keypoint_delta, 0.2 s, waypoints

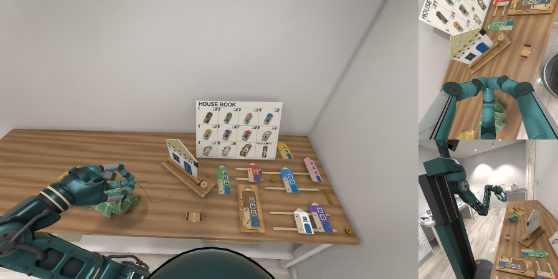R -231 446 259, 43 72 54, -18 65 -73, 0, tips 0 -9 153, 7 4 152, -6 4 151. Base. Camera 755, 0 72 69, 100 0 0

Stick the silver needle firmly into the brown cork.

R552526535495521477491517476t500505498i492495495m508496495 B500500500
